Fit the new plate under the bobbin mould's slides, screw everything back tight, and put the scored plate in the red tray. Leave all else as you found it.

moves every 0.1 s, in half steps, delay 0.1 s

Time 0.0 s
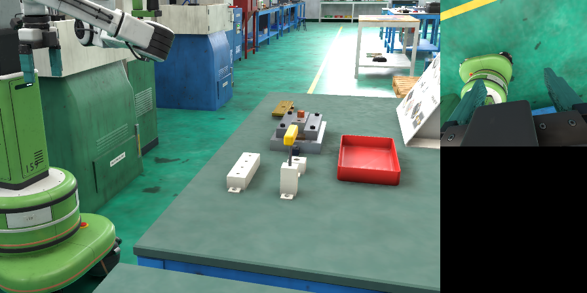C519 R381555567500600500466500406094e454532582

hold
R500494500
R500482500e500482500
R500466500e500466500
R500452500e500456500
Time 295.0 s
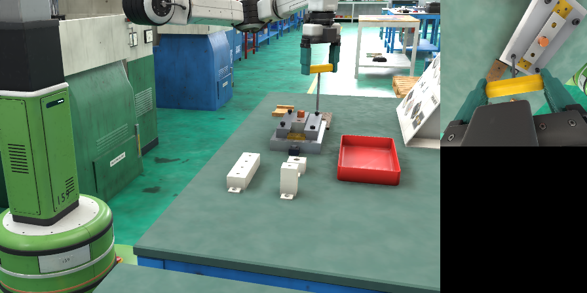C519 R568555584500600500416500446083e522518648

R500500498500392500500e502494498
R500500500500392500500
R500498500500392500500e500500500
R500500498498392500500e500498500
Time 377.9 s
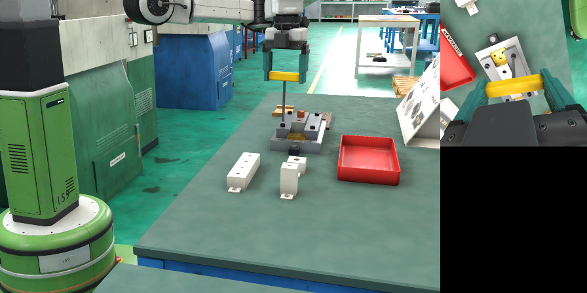C519 R541556555500600500406500534083e532517634

R498500500500392500500
R498498498500392500500
R498498498500392500500e500504500
R500498500500392500500
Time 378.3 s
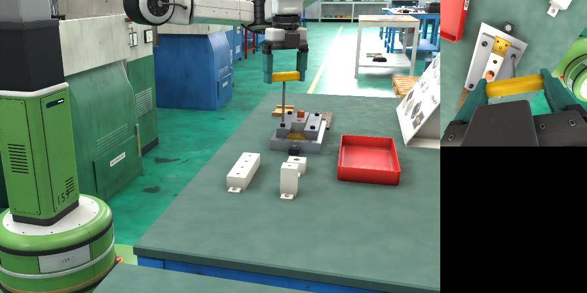C519 R541556555500600500411500455083e532518634

R500500500500392500500e500494502
R498500498500392500500e500484506
R498498500500392500500
R500498500500392500500e500498502
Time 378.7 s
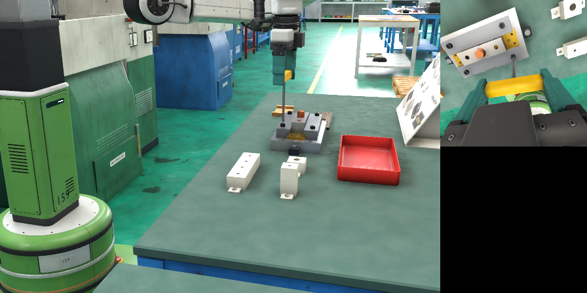C519 R541555554500600500471500404083e532516634

R500500498500392500500
R500498498500392500500e502498498
R500500500500392500500
R500500500500392500500
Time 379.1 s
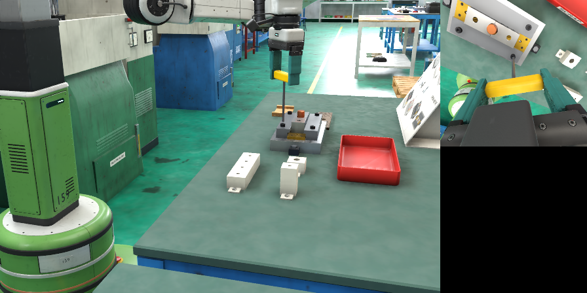C519 R541556554500600500549500413083e532516634

R500498498498400500500e500498498
R500498498498438500500
R500498502500478500500
hold
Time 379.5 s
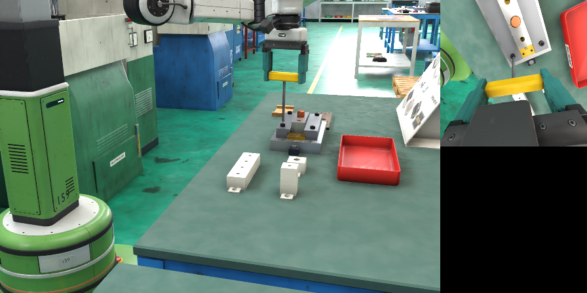C519 R541556554500600500589500454083e532516634

R500500500
R500500500500500500500
hold
R498502500
R498506500
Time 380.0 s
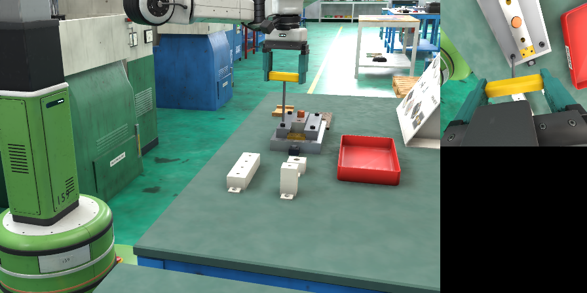C519 R541556554500600500589500454083e532516634

R498510500500504500500
R498512500500510500500e498494504
R498510500500536500500e498502504
R498504500500574500500
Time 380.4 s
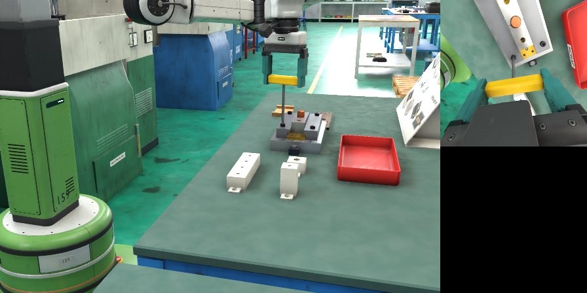C519 R541558554500600500586500448083e532517634

R498502500500600500500
R500502500500608502500
R500502500500610502500e500496500
R498502500500610500500
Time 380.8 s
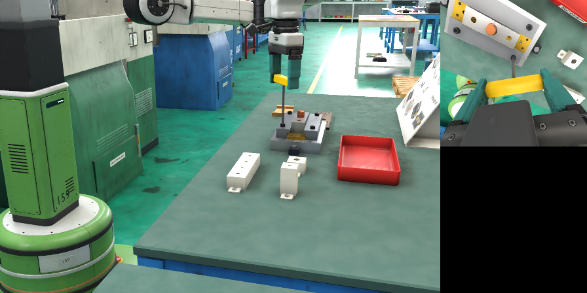C519 R541558554500600500530500404083e531518634

R498502500500610500500
R500502500500610500500e500494500
R500502500500610500500
R500502500500610500500
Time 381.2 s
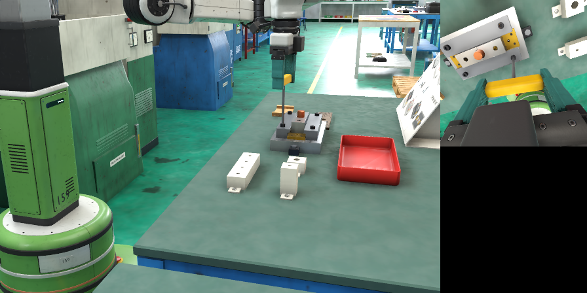C519 R541558555500600500451500413083e531516635

R500502500500610500500
R500502500500610500500
R500502500500610502500
R500502500500610502500
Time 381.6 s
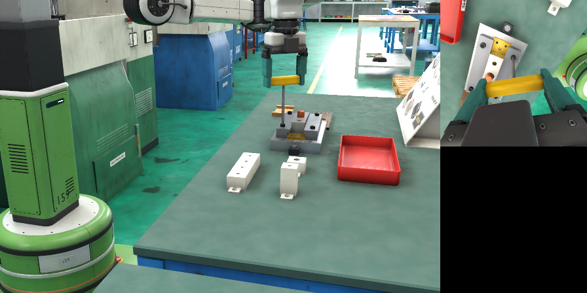C519 R541558555500600500403500476083e531517635

R500502500500610500500
R500502500500610500500
R500502500500608502500e500496500
R500502498500608502500
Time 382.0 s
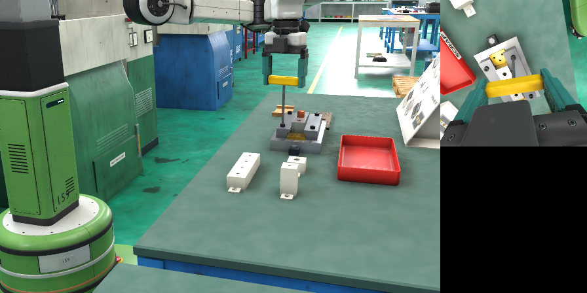C519 R541558555500600500416500555083e531517635

R500502498500610500500
R500502498500610500500e500496502
R500502498500610500500
R500502498500610500500e500512498
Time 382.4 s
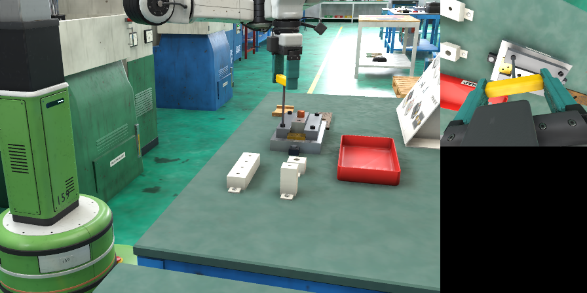C519 R541558555500600500482500598083e532516635

R500502500500610500500
R500502500500610502500
R500502498500608502500
R498502498500608500500e500494502
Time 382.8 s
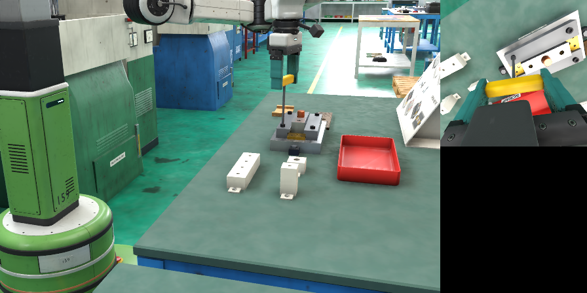C519 R541558554500600500551500586083e532517634

R498502500500586500500
R498502500500546500500
hold
hold
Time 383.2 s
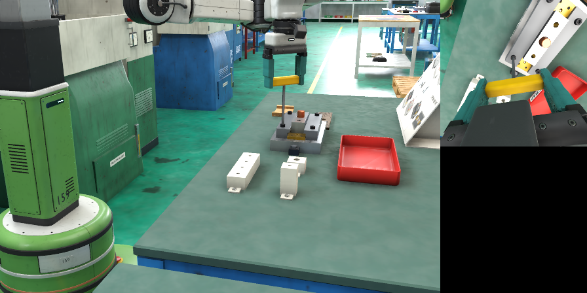C519 R541558554500600500589500545083e531517635

R500502498500492502500
R500500498500482502500
R500492498500482500500
R498480498500488500500e504502492
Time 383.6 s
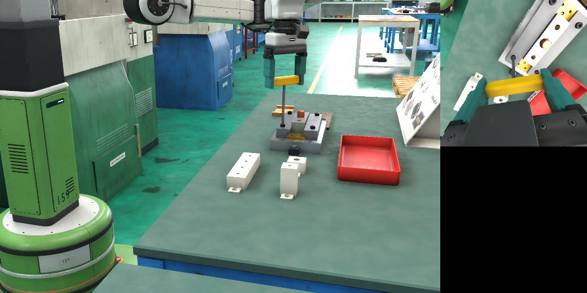C519 R541558554500600500586500551083e532517634

R498466492500480500500
R500462482500468500500
R499472454500462500500e525472456
R497486426500462500500
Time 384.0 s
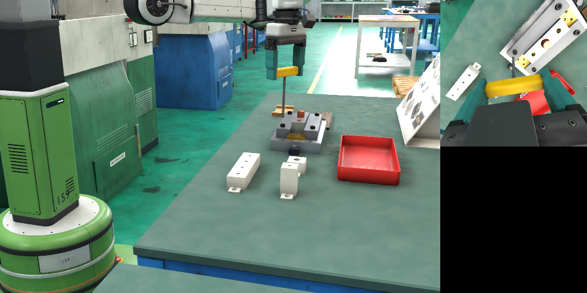C519 R541552551500600500575500566083e533515632

R496496408500462500500
R496500402500460500500
R496502400500460500500
R496500400498462498500
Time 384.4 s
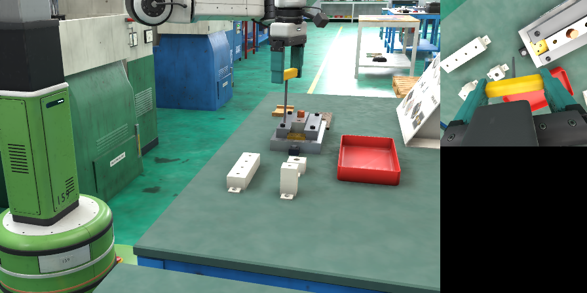C519 R540551531499600501553500585083e541512614

R494500400498462498500
R494500400500462500500
R496502398500462500500
R496502398498462498500
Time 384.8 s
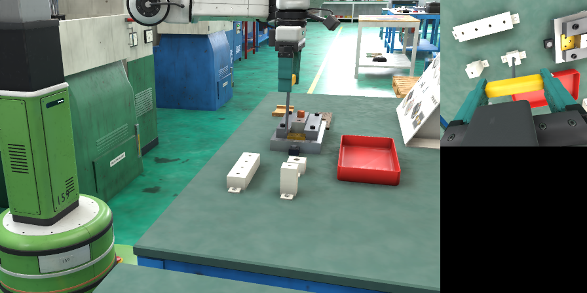C519 R539551510499600501526499597083e544511592

R496500400498462498500
R496500402500462500500
R496506408500462500500
R495512420498462498500
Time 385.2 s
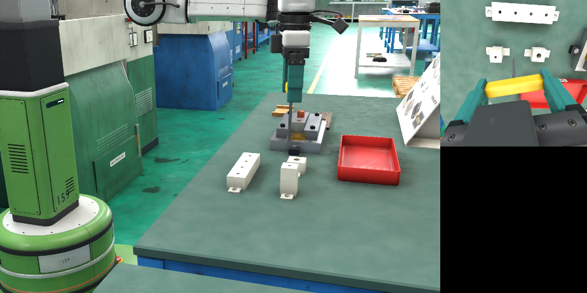C519 R538552488499600501497499600083e542510571

R499522448498462498500
R500530476498456498500
R500522494500436500500
R500506500500416500500
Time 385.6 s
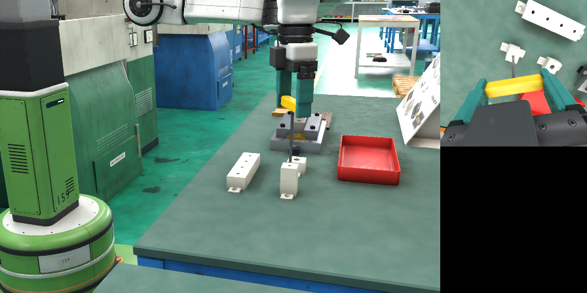C519 R537557478500600500465500594083e539513560

R500500500500404500500
R498500502500402500500
R498498500500402500500
R498498500500402500500
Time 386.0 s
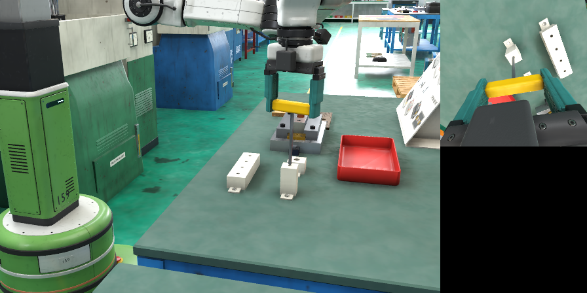C519 R537557478500600500413500548083e539516559

R498500500500402500500
R498500500500402500500e510414514
R498498500500402500500
R504496504500398500500
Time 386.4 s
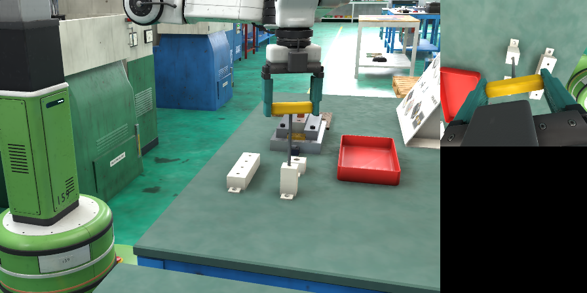C519 R537557478501600500402501479083e539512559

R500504500500400502500
R500496500500402500500
R498498500500402500500
R498500500500408500500
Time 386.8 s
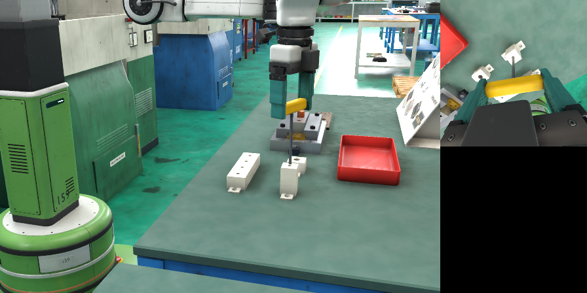C519 R537557478500600500443500418083e540509560

R500498500500442500500
hold
hold
R500500500500500500500
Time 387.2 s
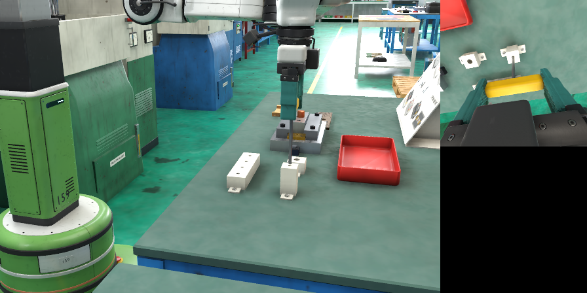C519 R537557478500600500475500403083e540510560

hold
R498506500
R498512502e504472506
R498518502e504474504
R500524500
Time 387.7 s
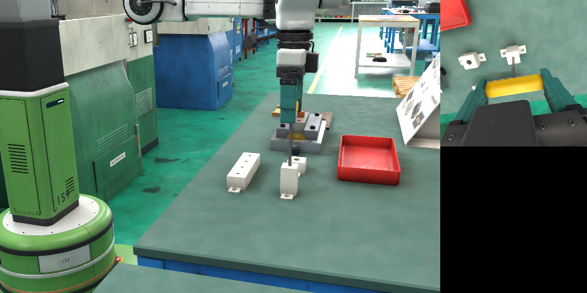C519 R536559478500600500475500403083e540508560

R500538500
R500542500
R500544500
R498538500
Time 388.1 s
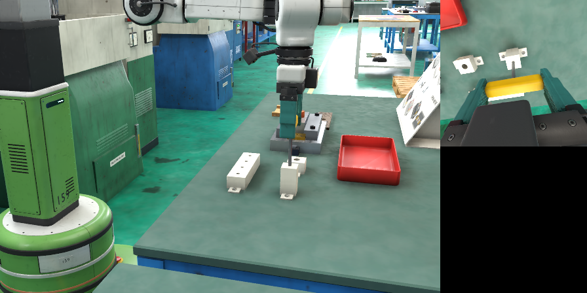C519 R537567478500600500475500403083e540511561

R498522500
hold
hold
R500502500500500500514
hold
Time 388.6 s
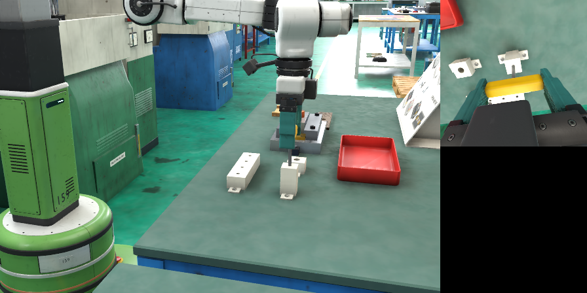C519 R536571478500600500475500403083e540514561

hold
hold
hold
hold
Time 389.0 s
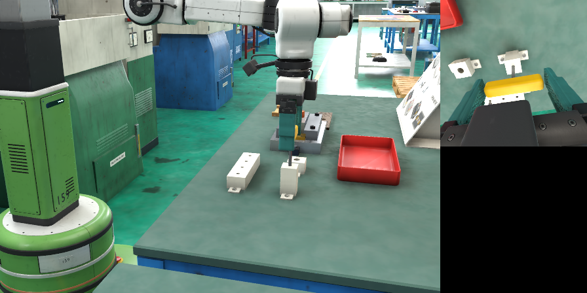C519 R536572478500600500475500403094e540514561

hold
hold
R498476500500504500500
R500450502500512500500e502468500
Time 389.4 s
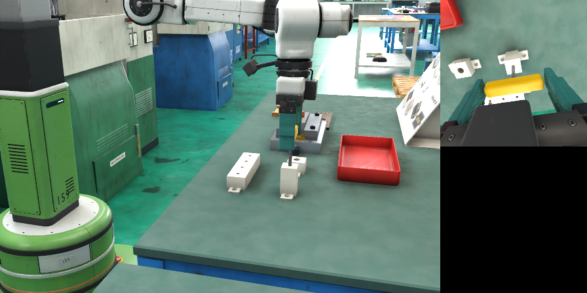C519 R536571478500600500475500403094e540514561

R502426508500520500500e504452506
R506416520500526500466
R511428544500532500500
R521452570500534500500
